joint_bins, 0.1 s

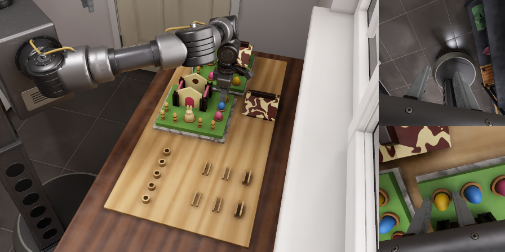R joints 99 30 -120 71 -68 15 5, 619 -335 59, 0 0 -100, -79 -61 0, 36. L joints 128 44 -118 132 -72 19 -2, 410 290 210, 0 0 -100, 7 -100 0, 40. Torso joints 747. Camera -116 -1094 1006, 41 55 -73, 80 -60 0

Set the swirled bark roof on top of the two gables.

131 129 129 129 126 129 128 84 128 128 128 128 128 128 128 93 128
